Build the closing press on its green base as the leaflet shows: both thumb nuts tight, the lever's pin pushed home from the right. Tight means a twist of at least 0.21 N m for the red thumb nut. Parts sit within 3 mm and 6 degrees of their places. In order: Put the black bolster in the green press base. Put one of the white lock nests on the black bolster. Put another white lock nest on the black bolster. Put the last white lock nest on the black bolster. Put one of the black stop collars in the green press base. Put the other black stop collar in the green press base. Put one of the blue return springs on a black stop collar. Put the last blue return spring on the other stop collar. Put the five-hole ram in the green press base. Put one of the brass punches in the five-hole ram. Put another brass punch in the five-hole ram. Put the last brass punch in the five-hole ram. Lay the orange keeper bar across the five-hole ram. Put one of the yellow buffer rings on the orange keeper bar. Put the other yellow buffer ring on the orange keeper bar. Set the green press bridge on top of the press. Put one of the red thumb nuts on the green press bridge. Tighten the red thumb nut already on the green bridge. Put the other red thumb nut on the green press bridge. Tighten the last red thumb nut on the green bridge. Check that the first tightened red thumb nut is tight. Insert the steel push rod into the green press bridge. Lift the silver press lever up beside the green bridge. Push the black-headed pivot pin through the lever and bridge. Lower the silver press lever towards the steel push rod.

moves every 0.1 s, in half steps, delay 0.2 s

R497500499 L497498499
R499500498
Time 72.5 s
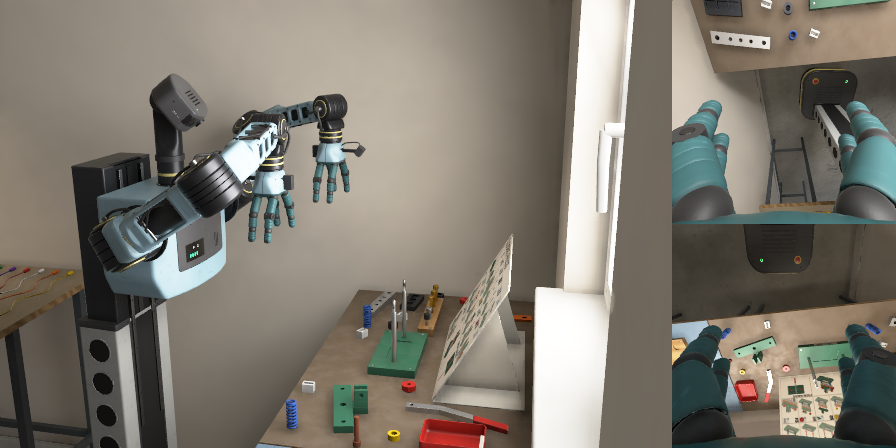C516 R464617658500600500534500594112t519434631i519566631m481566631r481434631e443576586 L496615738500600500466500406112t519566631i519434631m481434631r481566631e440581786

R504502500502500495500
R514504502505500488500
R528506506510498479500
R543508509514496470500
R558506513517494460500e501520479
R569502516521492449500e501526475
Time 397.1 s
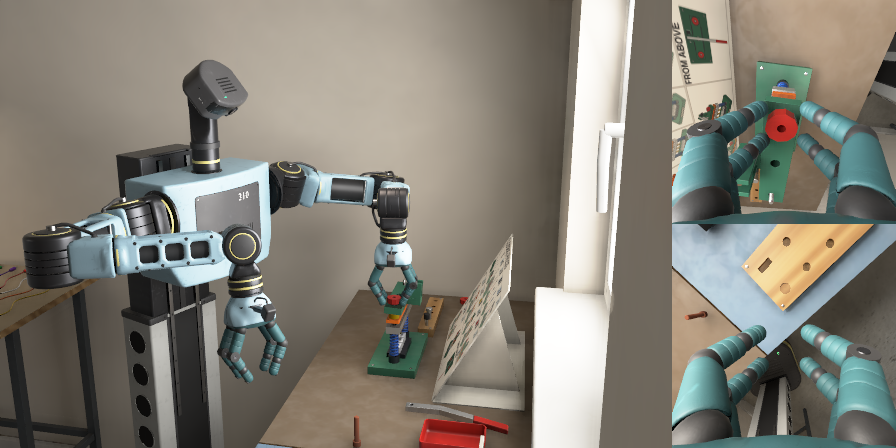C516 R464651554509598485416499446032t519476631i519524631m481524631r481476631e383598551 L530659660500600500400500503029t519522631i519477631m481477631r481522631e530615736

L499498503500350500500
L498498501500350500500
L498500501500350500500
L498500501500350500500
L498500501500350500500
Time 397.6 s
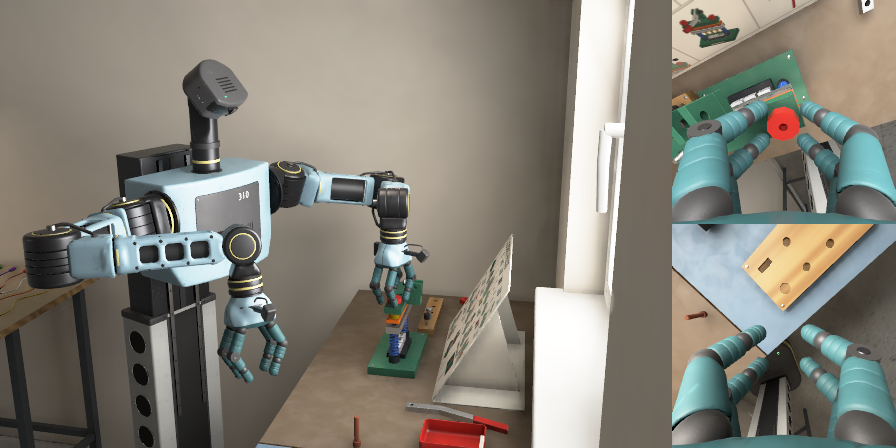C516 R464651554509598485416499446032t519476631i519524631m481524631r481476631e383598551 L530659660500600500448500415029t519522631i519477631m481478631r481522631e530615736

L498498501502350499500
L498500501502350499500
L496500502500350500500
L498500501500350500500
L499498503500350500500
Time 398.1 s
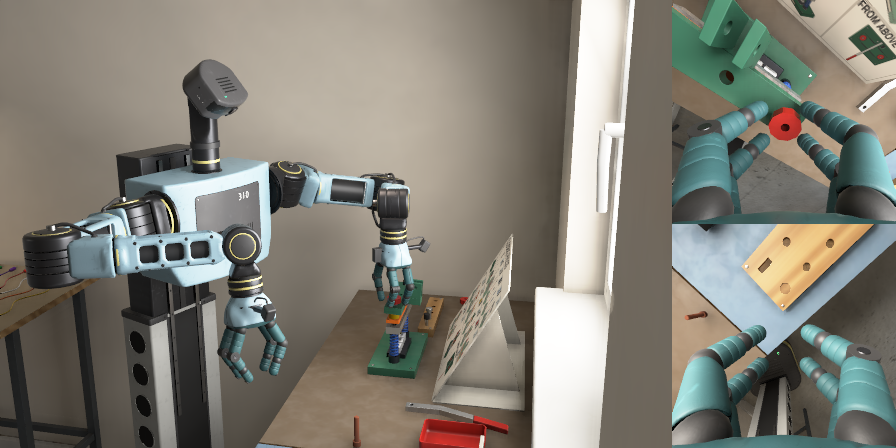C516 R464651554509598485416499446032t519476631i519524631m481524631r481476631e383598551 L530659660500600500548500412029t519522631i519477631m481478631r481522631e530616736

L499498503500350500500e500502496
L499500503500350500500
L498500501500350500500
L498500501500350500500
L498500501500350500500
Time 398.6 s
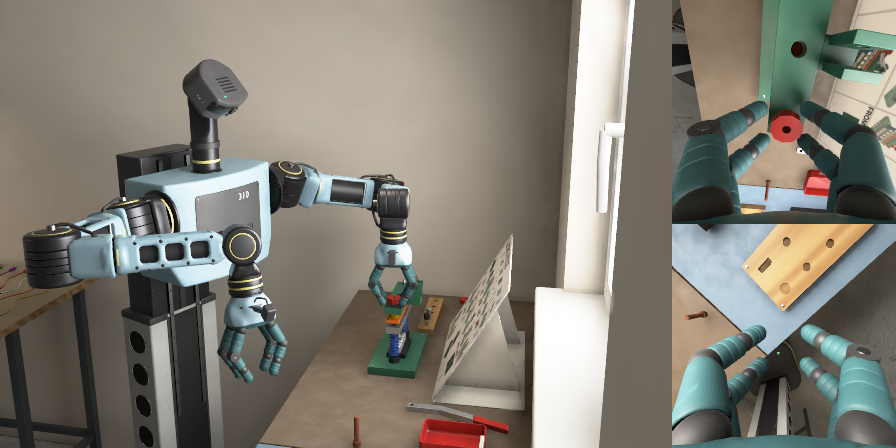C516 R464651554509598485416499446032t519476631i519524631m481524631r481476631e383598551 L530659661500600500600500498029t519522631i519477631m481478631r481522631e530617736

L498500501500350500500e501500497
L498500501500374500500
L499498503500420500500
L499498503500460500500
hold
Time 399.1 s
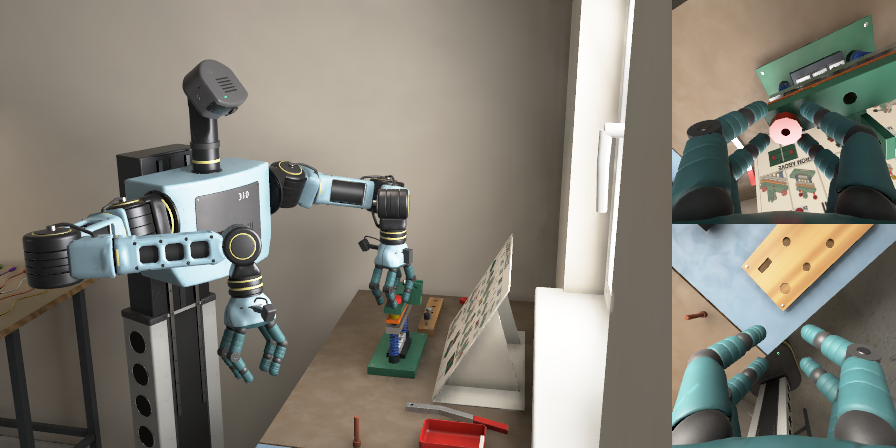C516 R464651554509598485416499446032t519476631i519524631m481524631r481476631e383598551 L530659660500600500553500585029t519522631i519477631m481478631r481522631e530618736

hold
hold
hold
L498498501500502500500t500496500i500504500m500505500r500496500
L498498501500504500500
L498500501500506500500i500504500r500496500
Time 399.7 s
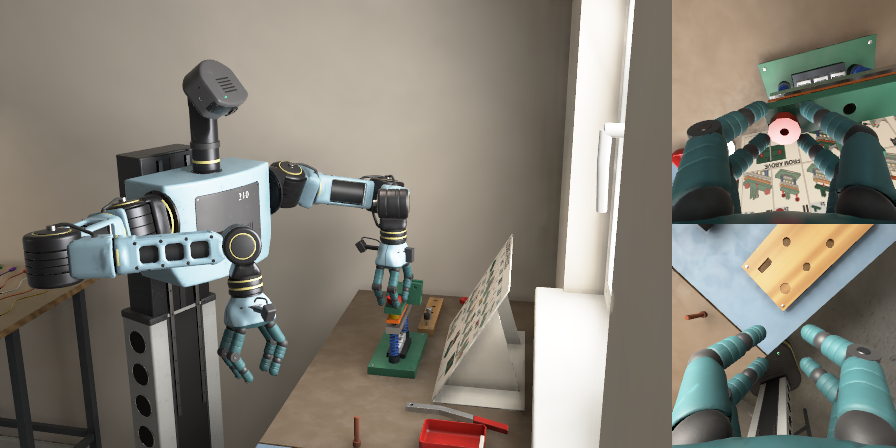C516 R464651554509598485416499446032t519476631i519524631m481524631r481476631e383598551 L530659661500600500548500588028t519522631i519478631m481478631r481521631e530618736

L498500501500514500500t500496500i500504500m500505500r500496500
L498500501500548500500t500496500i500504500m500505500r500496500
L498498501500588500500t500496500i500504500m500505500r500496500
L498498501500616500500t500496500i500504500m500505500r500501500
L498498501500630500500t500496500i500504500m500499500
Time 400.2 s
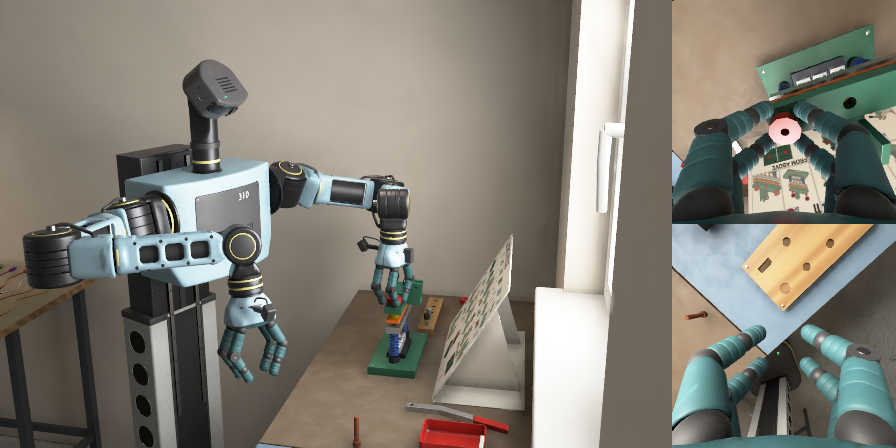C516 R464651554509598485416499446032t519476631i519524631m481524631r481476631e383598551 L530659660500600500561500580016t519516631i519483631m481485631r481517631e530618736

L496500502500636500500t500496500i500504500r500501500
L499500503500638500500t500501500i500500501m500501500r500498500
L498500501500640500500t500497498i500507497m500511496r500489496
L500500500500638500500t500492496i500515493m500519492r500481493
L498498501500638500500t500488494i500520489m500522489r500477489
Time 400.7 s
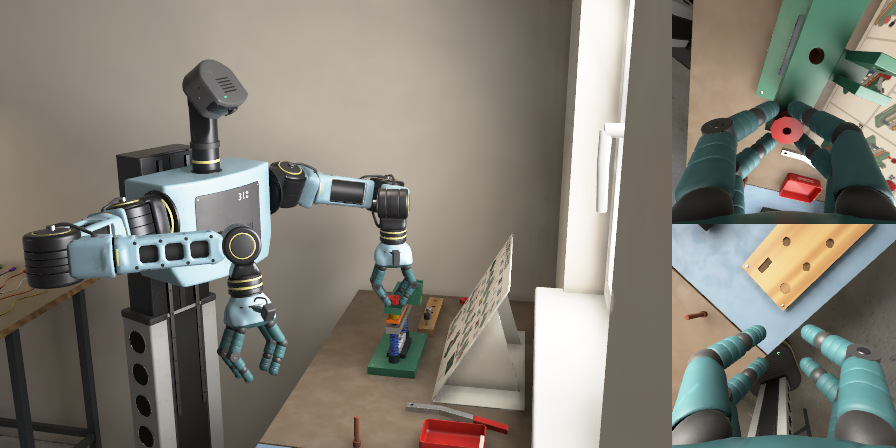C516 R464651555509598485416499446032t519476631i519524631m481524631r481476631e383598551 L530659661500600500600500501008t519511630i519487631m481486631r481518631e530617736

L497498499500638500500i500516491
L496496500500640500500
L496496500500640500500i500514493r500480491e502492499
L497496499500640500500m500518491
L496496497500638500500
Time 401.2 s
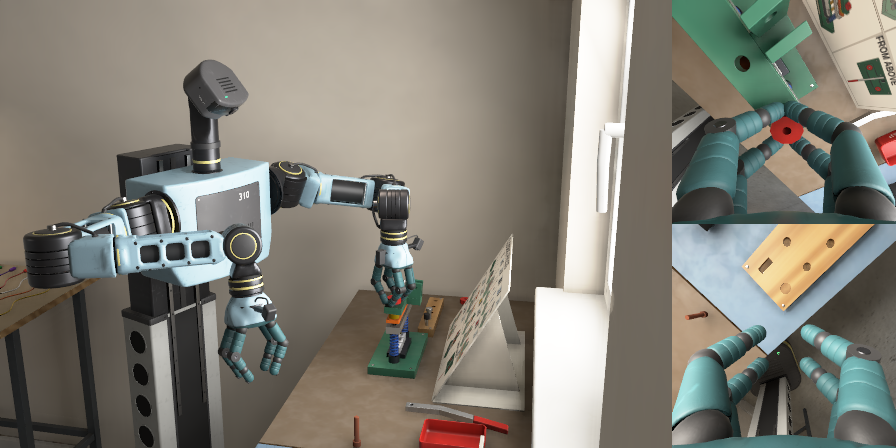C516 R464651555509598485416499446032t519476631i519524631m481524631r481476631e383598551 L531660661500600501557501418000t520507628i519494628m481493629r481513630e530617736

L495496498498638501500
L495496498498638501500
L493496499498640501500
L492496497499640498500
L490496498499640498500
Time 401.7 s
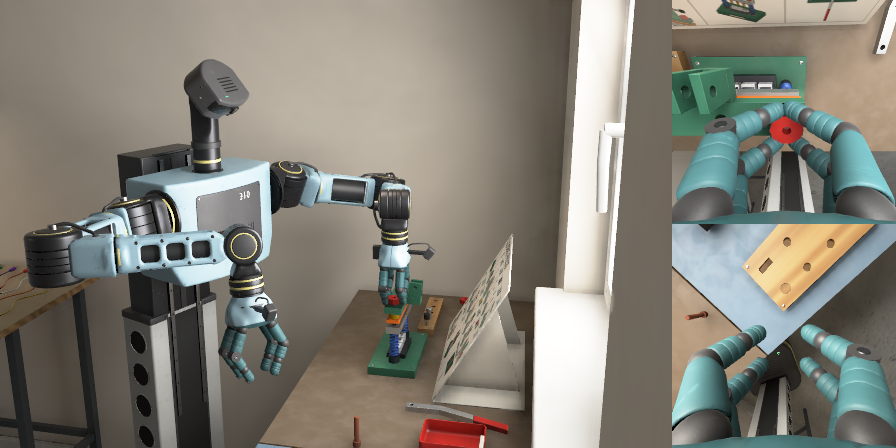C516 R464651555509598485416499446032t519476631i519524631m481524631r481476631e383598551 L531660661500600501465501406000t520506628i519493628m481493629r481512630e530616736

L491496500500640500500
L491496500498640501500
L491496500498640501500e501492502
L489494501498640501500e502488499
L490496503500638500500
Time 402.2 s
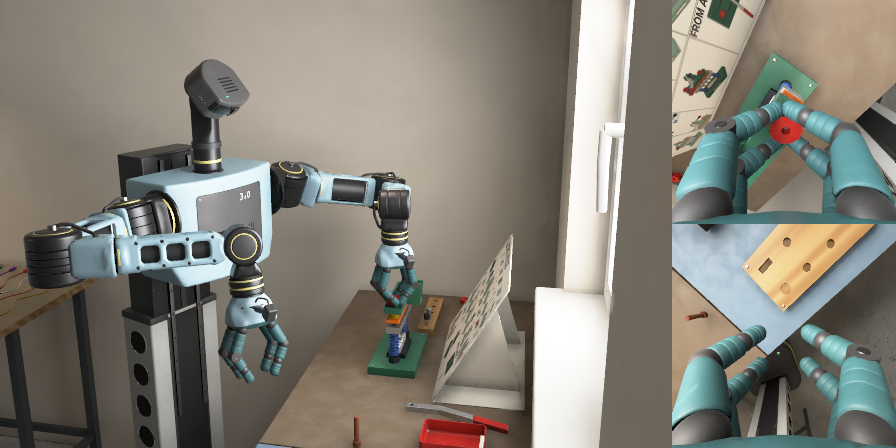C516 R464651554509599485416499446032t519476631i519524631m481524631r481476631e383598551 L531660660501600500403501477000t520506627i519493629m481492630r481511629e530615736

L490496503501638502500
L490496503501638502500
L491496505501640502500
L491496505500632500500
L491496505500596500500
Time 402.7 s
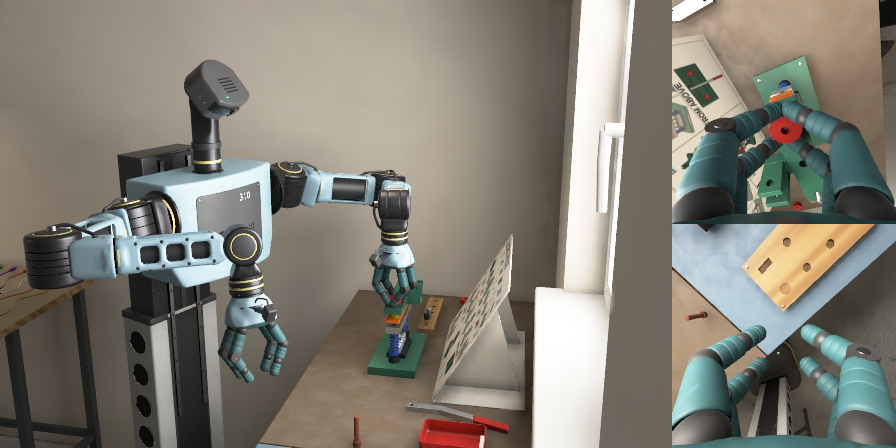C516 R464651554509599485416499446032t519476631i519524631m481524631r481476631e383598551 L531660660500600500426500567000t520505627i519493629m481492630r481511629e530614737

L493496504500554500500
hold
L494494505501508502500
hold
hold
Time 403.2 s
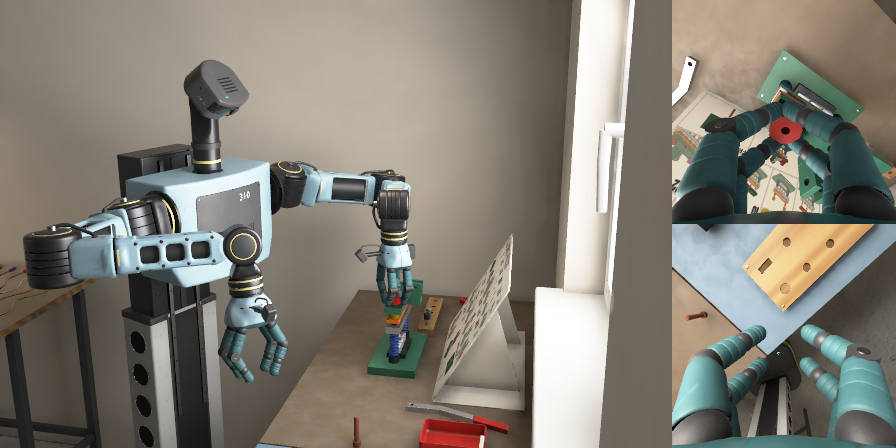C516 R464651554509599485416499446032t519476631i519524631m481524631r481476631e383598551 L531660660500600499469501595000t520505627i519493629m481492630r481511630e530614737

hold
L496498502500500500500
hold
hold
hold
L498498501500500500500
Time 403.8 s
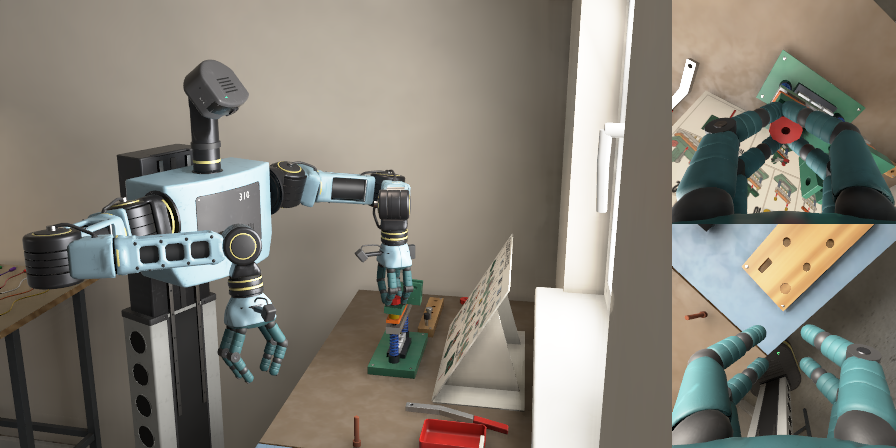C516 R464651554509598485416499446032t519476631i519524631m481524631r481476631e383598551 L531660660500600499470501595000t520505627i519493629m481492630r481511630e530614737

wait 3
L498498501500500500500
hold
Lt499495497i500514493
Lt498494497i500514492m500518490
Lt499494497
L496496505500498500500t499499499i500508495m500512493r500487494
L493494508501494502500t499509502i500495500m500498499r500499499
L493494508501492502500t499516503i500485502m500487501r500508501
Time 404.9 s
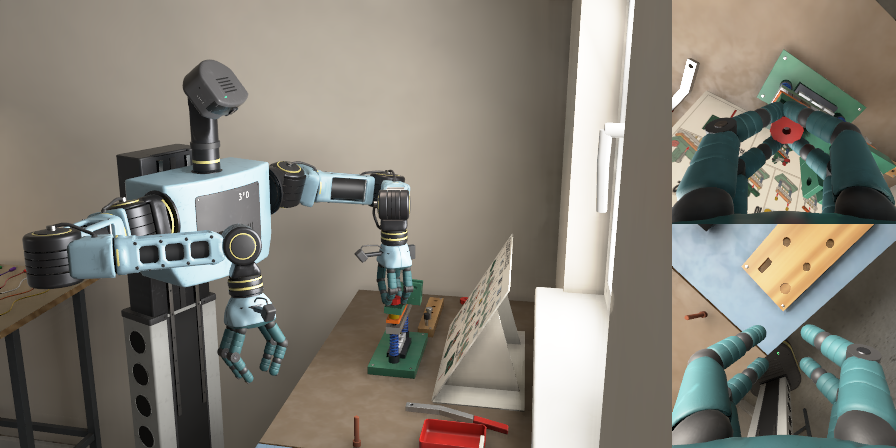C516 R464651554509598485416499446032t519476631i519524631m481524631r481476631e383598551 L531660660501600499470501595000t520506627i519494628m481493630r481512630e530614736

L492496506501488502500t499517503i500484503m500486501r500510501
L493496504500456500500t499514502i500485502m500486501r500511501
L496498502500418500500t499505501i500492502r500507501
L500500500500384500500t499500500i500498500m500497500r500502500
L500500500500364500500t500498500i500501500m500501500
